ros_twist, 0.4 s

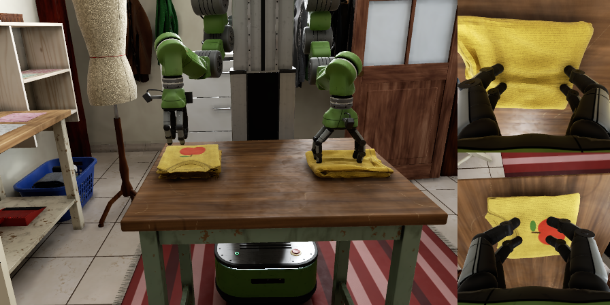R 433 -291 876, 0 0 -100, -100 0 0, 42, tips 18 -29 146, 18 29 147, -18 29 147, -18 -29 146. L 466 182 814, 0 0 -100, 1 -100 0, 99, tips 18 57 147, 18 -57 147, -18 -58 147, -18 57 147. Base. Camera 1450 -105 1182, -94 -3 -33, -2 100 -3

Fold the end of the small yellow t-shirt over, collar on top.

right_twist: {linear: {x: 0.000, y: 0.000, z: 0.000}, angular: {x: 0.00, y: 0.00, z: 0.00}}
right_gripper: {position: 0.042}
right_thumb: {thumb_x: 0.000, thumb_y: 0.000, thumb_z: 0.000}
right_index: {index_x: 0.000, index_y: 0.000, index_z: 0.000}
right_middle: {middle_x: 0.000, middle_y: 0.000, middle_z: 0.000}
right_ring: {ring_x: 0.000, ring_y: 0.000, ring_z: 0.000}
left_twist: {linear: {x: 0.002, y: 0.001, z: -0.025}, angular: {x: 0.00, y: 0.00, z: 0.00}}
left_gripper: {position: 0.099}
left_thumb: {thumb_x: 0.000, thumb_y: 0.000, thumb_z: 0.000}
left_index: {index_x: 0.000, index_y: 0.000, index_z: 0.000}
left_middle: {middle_x: 0.000, middle_y: 0.000, middle_z: 0.000}
left_ring: {ring_x: 0.000, ring_y: 0.000, ring_z: 0.000}
cmd_vel: {linear: {x: 0.000, y: 0.000}, angular: {z: 0.000}}
